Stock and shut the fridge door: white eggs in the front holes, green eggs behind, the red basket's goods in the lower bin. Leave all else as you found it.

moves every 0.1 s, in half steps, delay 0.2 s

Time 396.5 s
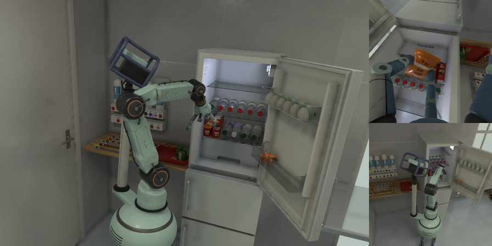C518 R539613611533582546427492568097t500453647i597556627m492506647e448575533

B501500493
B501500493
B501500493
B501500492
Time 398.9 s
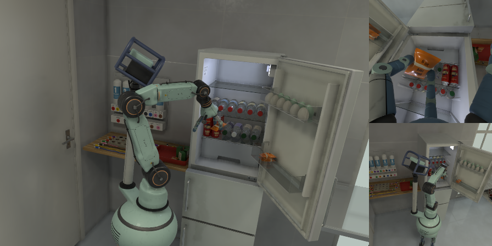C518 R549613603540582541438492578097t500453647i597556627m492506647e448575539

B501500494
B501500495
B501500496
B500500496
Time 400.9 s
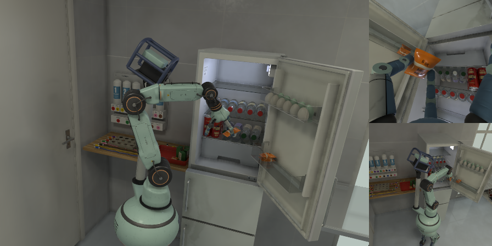C518 R566613580551582526466491594097t500453647i597556627m492506647e450575553

B507501442
B506501452
B504500466
B503500479
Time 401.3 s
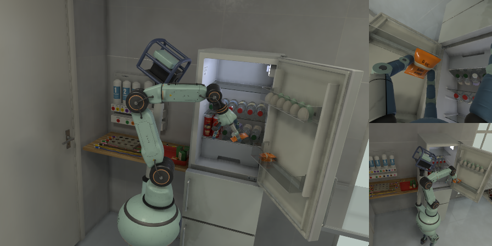C518 R572613566554582516484491598097t500453647i597556627m492506647e453575560

hold
hold
hold
hold
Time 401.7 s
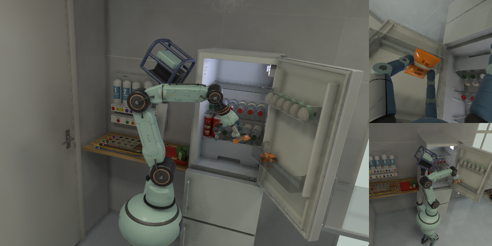C518 R573613562555582514487491599097t500453647i597556627m492506647e454575561

hold
hold
hold
hold
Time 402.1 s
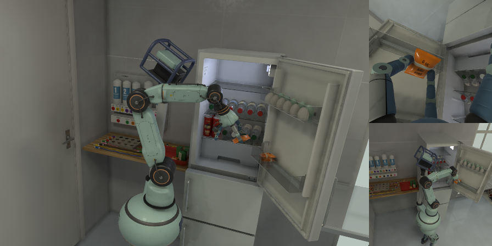C518 R573613562555582514487492599097t500453647i597556627m492506647e454575561

R527502501499500503500
R556504504
R574506505500500504500
R576504504500500504500
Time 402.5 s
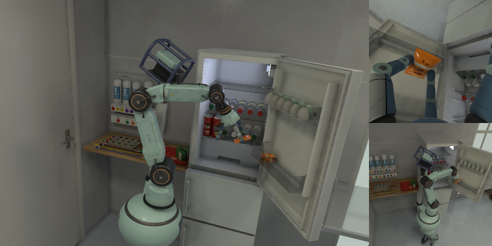C518 R577613563554583514487492599097t500453647i597556627m492506647e456575560

R574504505500500504500
R572502506499502503500
R572502506499502503500
R574504505499500503500
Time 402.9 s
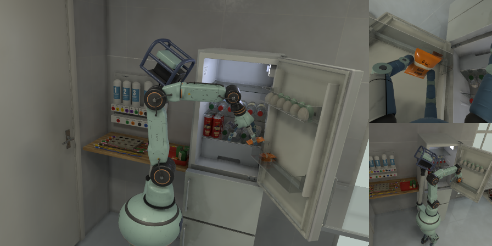C518 R593614564551585513488492599097t500453647i597556627m492506647e473571558

R574506505500500504500
R573504503500500504500
R571508504499500503500
R565516504498500505500
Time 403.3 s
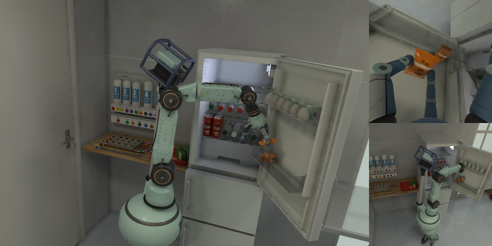C518 R609615565547587513489492599097t500453647i597556627m492506647e490570557

R541538504498500505500
R519560503498500505500
R507570501499500507500
R504572500499500507500
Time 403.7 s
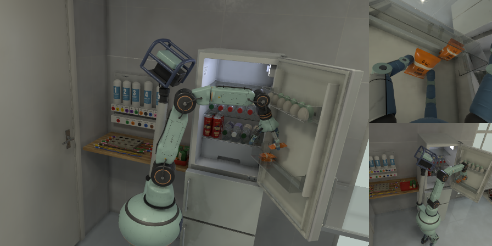C518 R620623566543590511489493599097t500453647i597556627m492506647e507572557

R506570499500500509500
R504564500498500510500
R505554502498500510500
R505542502497500508500
